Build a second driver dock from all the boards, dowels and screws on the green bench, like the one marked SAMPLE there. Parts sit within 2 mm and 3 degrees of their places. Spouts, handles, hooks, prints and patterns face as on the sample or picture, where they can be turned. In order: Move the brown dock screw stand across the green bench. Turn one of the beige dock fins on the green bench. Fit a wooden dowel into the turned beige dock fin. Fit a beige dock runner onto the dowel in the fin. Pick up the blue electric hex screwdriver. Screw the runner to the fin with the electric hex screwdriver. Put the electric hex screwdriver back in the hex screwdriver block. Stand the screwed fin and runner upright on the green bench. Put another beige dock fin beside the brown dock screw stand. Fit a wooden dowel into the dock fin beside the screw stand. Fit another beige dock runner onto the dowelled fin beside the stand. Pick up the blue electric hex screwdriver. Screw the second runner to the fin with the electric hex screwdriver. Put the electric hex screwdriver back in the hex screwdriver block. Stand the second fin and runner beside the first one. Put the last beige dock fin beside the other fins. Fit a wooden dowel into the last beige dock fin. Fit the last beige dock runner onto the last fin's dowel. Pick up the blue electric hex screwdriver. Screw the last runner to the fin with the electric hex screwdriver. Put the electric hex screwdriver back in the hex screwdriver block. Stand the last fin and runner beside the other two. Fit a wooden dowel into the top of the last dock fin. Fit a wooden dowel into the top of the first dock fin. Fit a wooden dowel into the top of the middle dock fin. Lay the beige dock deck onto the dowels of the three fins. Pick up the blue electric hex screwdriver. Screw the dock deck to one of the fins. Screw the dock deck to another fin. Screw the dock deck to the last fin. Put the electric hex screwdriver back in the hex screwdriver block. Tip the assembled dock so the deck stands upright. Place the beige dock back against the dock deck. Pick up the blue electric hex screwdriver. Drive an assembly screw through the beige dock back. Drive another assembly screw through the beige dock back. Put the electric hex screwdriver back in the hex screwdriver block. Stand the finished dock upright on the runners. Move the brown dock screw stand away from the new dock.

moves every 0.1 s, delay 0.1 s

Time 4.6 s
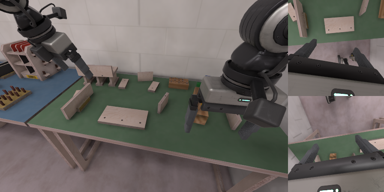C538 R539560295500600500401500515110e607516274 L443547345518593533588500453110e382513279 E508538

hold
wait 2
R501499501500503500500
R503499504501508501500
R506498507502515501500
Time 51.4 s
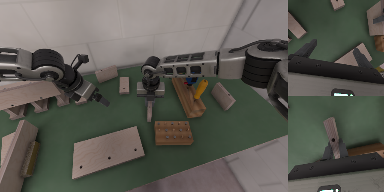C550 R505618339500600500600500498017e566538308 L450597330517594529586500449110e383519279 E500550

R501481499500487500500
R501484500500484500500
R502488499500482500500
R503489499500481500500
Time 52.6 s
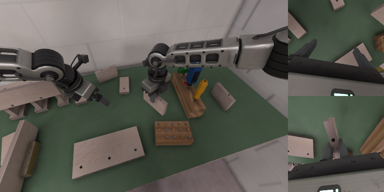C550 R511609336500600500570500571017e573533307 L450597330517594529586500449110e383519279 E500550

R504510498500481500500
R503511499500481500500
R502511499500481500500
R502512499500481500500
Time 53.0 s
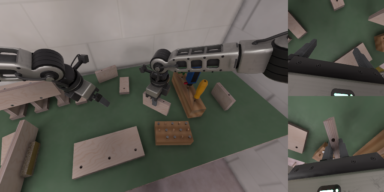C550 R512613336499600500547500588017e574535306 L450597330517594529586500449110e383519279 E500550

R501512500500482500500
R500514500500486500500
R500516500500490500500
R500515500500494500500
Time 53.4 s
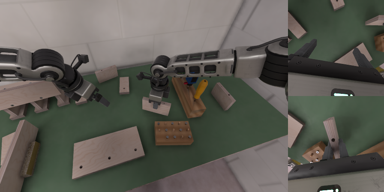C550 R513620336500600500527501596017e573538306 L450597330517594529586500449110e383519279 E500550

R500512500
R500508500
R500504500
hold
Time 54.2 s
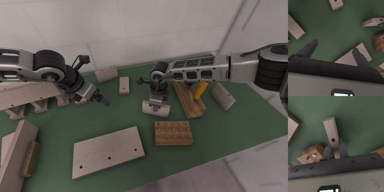C550 R513623336500600500525500597017e572540306 L454597329519593530585500447074e384520281 E500550

R500500500 L545513485503512496460
R500494500 L553514483504514496460e525510528
R501487500 L555514481504514495485e529510529
R503477499501501500500 L555514481504514495500
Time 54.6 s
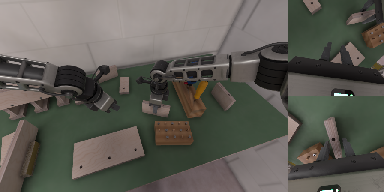C550 R513621336500600500525500597038e573539306 L475603322530590530573498431022e394524292 E500550

R507470498501502501500e512480499 L554514481504514495500
R520470496501505502500 L554515481505515495500
R535474493502509503500 L554514481505515495500e535524520
R546477490503511504500 L553514481504514495500e536524517
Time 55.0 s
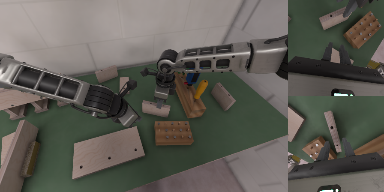C550 R521609334497600502532499595038e584531303 L498609314543586528556499417022e408533302 E500550

R550478490503512504500 L550513483504513495500e537521514
R550479490503513505500 L538510486503510496500
R547480490503512505500 L524506491502506498500
R537485492502509503500 L511503496501503499500
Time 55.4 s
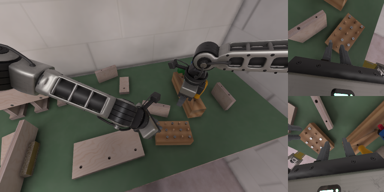C550 R542600330491599509549497587038e606526288 L514614308551582525544500410022e421540306 E500550

R525490495501506501500
R512495498500503501500
hold
R500500500500500500500
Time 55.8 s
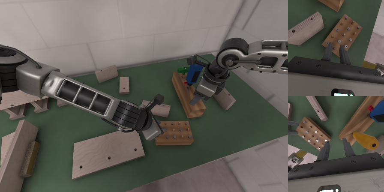C550 R549597328489599510554497584038e612526282 L515614308552582524543500410022e421541306 E500550

hold
L500500500
L501503500
L501507500
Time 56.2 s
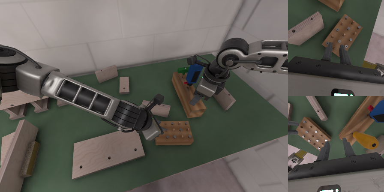C550 R548597328490599510554497584038e612526282 L515614308552582525543500410022e421541306 E500550

L501511501
L501513500
L501511500
L500507500
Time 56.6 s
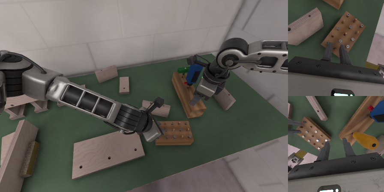C550 R548597328490599510554497584038e612526282 L516619308552582524543500410022e422545305 E500550

L500503500
hold
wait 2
L500500500500500500478
hold
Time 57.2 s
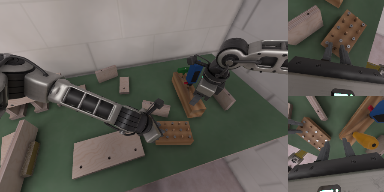C550 R548597328490599510554497584038e611526282 L516620308552582524543500410022e422546305 E500550

hold
hold
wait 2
L500497500
L500492500
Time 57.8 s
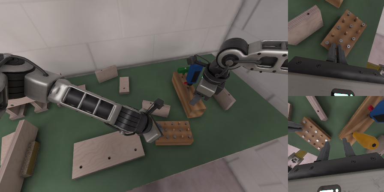C550 R548597328490599510554497584038e611526282 L516619308552582524543500410006e422545305 E500550

L499484501e498485503
L497477504500499500500e496479503
L491475514500497500500e490479500
L482479527500493500500e483479497
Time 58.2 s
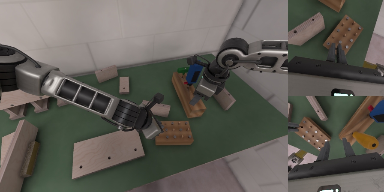C550 R548597328490599510554497584038e611526282 L514611310551582526544500410006e420538306 E500550

L475484539500490500500e480479495
L472486545500488500500e479482493
L474488542500489500500e484484494
L481492531500492500500
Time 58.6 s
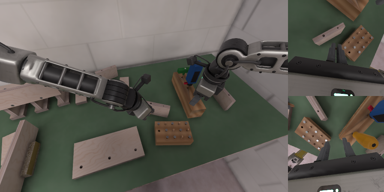C550 R548597328490599510554497584038e612526282 L503605328547582533558500418006e412531304 E500550

L489496518500495500500
L496497508
hold
hold
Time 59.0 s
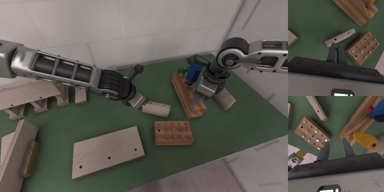C550 R548597328490599510554497584038e612526282 L500603332545582535561500421006e410529303 E500550

hold
L503501502
L507502505
L513504510
L516506513
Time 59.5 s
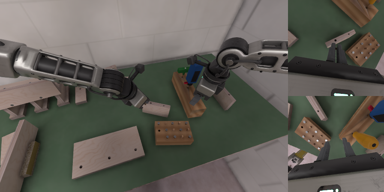C550 R548597328490599510554497584038e612526282 L502604334545582535561500421006e413529304 E500550

L514507512
L509508508
R500500500 L504507504
L501506501
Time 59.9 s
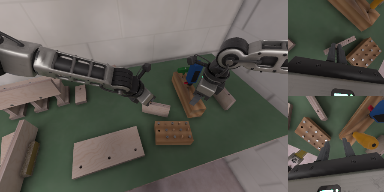C550 R548597328490599510554497584038e611526282 L507607338545582535561500421006e418532306 E500550

L500505500
L500504499
hold
hold
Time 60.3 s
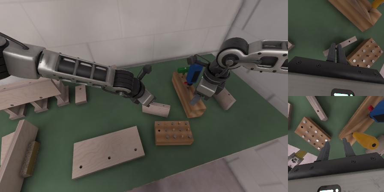C550 R548597328490599510554497584038e612526282 L508608339546582535561500421006e418533306 E500550

L500506500
L500509500e504503501
L500512499e504504501
L500515499
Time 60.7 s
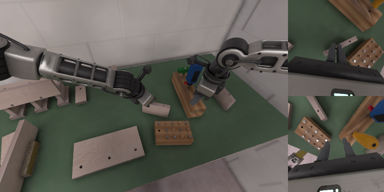C550 R549597328490599510554497584038e612526282 L508609339546581536561500421006e419533306 E500550

L499518499
L499518499
hold
hold
